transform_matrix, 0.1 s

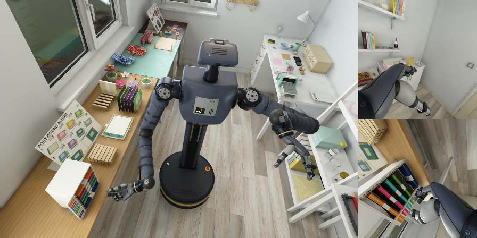R 500 -467 157, 38 -88 28, 1 -30 -96, 20, tips 15 29 124, 24 64 125, 6 64 125, -9 40 66, -21 39 60. L 493 330 596, 78 -23 -58, -41 -89 -20, 96, tips 15 12 123, 21 -106 124, 4 -106 125, -13 -107 122, -28 -104 102. Base. Camera 913 -123 1263, -68 -1 -74, -10 99 8
right matrix: -0.926 0.008 0.378 0.500 -0.363 -0.296 -0.883 -0.467 0.104 -0.955 0.277 0.157; gripper: 0.020; thumb: 0.015 0.029 0.124; index: 0.024 0.064 0.125; middle: 0.006 0.064 0.125; ring: -0.009 0.040 0.066; little: -0.021 0.039 0.060
left matrix: 0.469 -0.408 0.784 0.493 -0.392 -0.891 -0.229 0.330 0.792 -0.200 -0.577 0.596; gripper: 0.096; thumb: 0.015 0.012 0.123; index: 0.021 -0.106 0.124; middle: 0.004 -0.106 0.125; ring: -0.013 -0.107 0.122; little: -0.028 -0.104 0.102
base: 0.000 0.000 0.000

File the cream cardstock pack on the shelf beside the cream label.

right matrix: -0.926 0.008 0.378 0.500 -0.363 -0.296 -0.883 -0.467 0.105 -0.955 0.277 0.157; gripper: 0.021
left matrix: 0.468 -0.407 0.784 0.493 -0.392 -0.891 -0.229 0.330 0.792 -0.200 -0.577 0.596
base: -0.006 0.000 0.000
